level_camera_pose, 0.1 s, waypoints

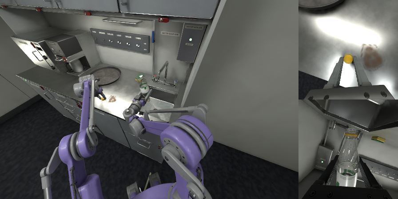R -18 500 544, 41 0 91, -88 26 40, 58. L -398 621 581, -1 96 27, 100 0 1, 31. Camera 638, 0 74 67, 100 0 0
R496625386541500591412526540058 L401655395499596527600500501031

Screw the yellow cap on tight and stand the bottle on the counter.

R495625386540500592412526539054 L401655395500596527600500501000
